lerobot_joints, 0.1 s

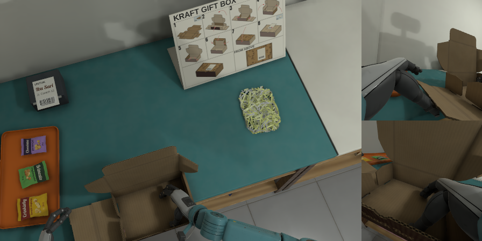R joints 19 31 -54 110 2 -48 76, 418 -40 19, 7 51 -86, 100 -1 7, 80, tips 13 -5 120, 21 88 126, 5 90 125. L joints 1 7 27 83 98 -67 -48, 442 260 54, 31 -83 -46, -88 -6 -48, 96, tips 15 13 123, 21 -102 125, 4 -106 126. Torso joints 330. Base. Camera 185 -13 1338, 36 -12 -93, -30 -95 0
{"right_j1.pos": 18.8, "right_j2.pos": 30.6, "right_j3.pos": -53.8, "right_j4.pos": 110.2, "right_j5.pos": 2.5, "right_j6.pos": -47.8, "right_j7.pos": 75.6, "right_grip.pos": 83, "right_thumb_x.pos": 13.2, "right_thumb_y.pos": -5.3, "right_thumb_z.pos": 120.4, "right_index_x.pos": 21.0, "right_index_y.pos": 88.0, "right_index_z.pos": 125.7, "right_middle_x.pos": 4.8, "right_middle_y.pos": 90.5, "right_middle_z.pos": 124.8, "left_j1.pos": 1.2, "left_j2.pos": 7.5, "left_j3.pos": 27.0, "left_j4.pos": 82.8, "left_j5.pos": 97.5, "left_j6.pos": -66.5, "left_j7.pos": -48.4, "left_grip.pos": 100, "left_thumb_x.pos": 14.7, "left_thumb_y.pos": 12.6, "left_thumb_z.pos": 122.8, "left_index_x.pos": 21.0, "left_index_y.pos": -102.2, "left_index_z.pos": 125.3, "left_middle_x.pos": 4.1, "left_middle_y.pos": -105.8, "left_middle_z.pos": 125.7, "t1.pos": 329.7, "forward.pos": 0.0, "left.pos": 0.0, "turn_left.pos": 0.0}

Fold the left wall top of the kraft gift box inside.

{"right_j1.pos": 19.2, "right_j2.pos": 30.4, "right_j3.pos": -54.7, "right_j4.pos": 108.3, "right_j5.pos": 5.1, "right_j6.pos": -48.1, "right_j7.pos": 75.2, "right_grip.pos": 65, "right_thumb_x.pos": 12.6, "right_thumb_y.pos": -6.8, "right_thumb_z.pos": 120.0, "right_index_x.pos": 21.0, "right_index_y.pos": 88.2, "right_index_z.pos": 125.7, "right_middle_x.pos": 1.5, "right_middle_y.pos": 73.5, "right_middle_z.pos": 124.1, "left_j1.pos": -3.9, "left_j2.pos": 11.9, "left_j3.pos": 19.4, "left_j4.pos": 95.3, "left_j5.pos": 94.8, "left_j6.pos": -54.5, "left_j7.pos": -32.8, "left_grip.pos": 100, "left_thumb_x.pos": 15.0, "left_thumb_y.pos": 11.6, "left_thumb_z.pos": 123.1, "left_index_x.pos": 21.2, "left_index_y.pos": -105.7, "left_index_z.pos": 123.9, "left_middle_x.pos": 4.2, "left_middle_y.pos": -105.9, "left_middle_z.pos": 125.7, "t1.pos": 330.0, "forward.pos": 0.1, "left.pos": 0.1, "turn_left.pos": 0.0}
